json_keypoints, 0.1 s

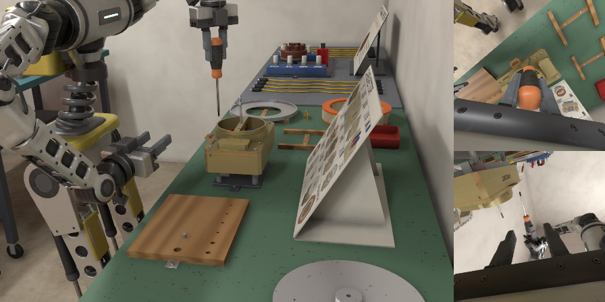R 268 -158 151, 25 96 15, -97 25 -1, 48. L 353 71 298, 0 1 -100, 75 66 1, 29. Base. Camera 694 -1163 529, -24 90 -36, 97 24 -4
{"right": {"points": [238.2, -272.9, 132.9, 300.7, -166.6, 151.8, 234.6, -149.5, 151.0]}, "left": {"points": [352.1, 70.0, 418.1, 370.8, 87.0, 298.3, 334.2, 54.4, 298.0]}, "base": [0.0, 0.0, 0.000]}

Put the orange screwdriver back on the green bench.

{"right": {"points": [238.0, -273.0, 132.8, 300.5, -166.7, 151.7, 234.4, -149.6, 150.9]}, "left": {"points": [335.3, 32.2, 397.6, 345.8, 45.8, 277.6, 324.7, 19.2, 277.5]}}
